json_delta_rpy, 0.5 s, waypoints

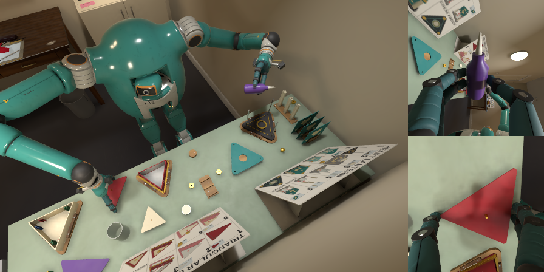R 395 -358 23, 1 0 -100, -99 13 -1, 126, tips 0 -74 146, 12 73 147, -12 73 147. L 398 340 301, 63 -74 -24, 2 -29 96, 31, tips 0 26 145, 12 -22 147, -12 -23 147. Base. Camera 831 -95 886, -49 22 -85, 48 88 -5

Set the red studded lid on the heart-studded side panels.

{"right": {"position": {"x": 0.1, "y": -0.1, "z": 0.3}, "grip": 0.86, "thumb": {"thumb_x": 0.0, "thumb_y": 8.1, "thumb_z": 0.7}, "index": {"index_x": 0.0, "index_y": -6.3, "index_z": 0.8}, "middle": {"middle_x": 0.0, "middle_y": -6.4, "middle_z": 0.8}}, "left": {"position": {"x": 0.0, "y": 0.0, "z": 0.2}, "rotation": {"roll": 0.0, "pitch": 0.1, "yaw": 0.0}, "grip": 0.13, "thumb": {"thumb_x": 0.0, "thumb_y": -11.3, "thumb_z": -2.8}, "index": {"index_x": 0.0, "index_y": 9.9, "index_z": -2.9}, "middle": {"middle_x": 0.0, "middle_y": 9.1, "middle_z": -2.3}}, "base": {"forward": 0.2, "left": 0.1, "turn_left": 0.0}}
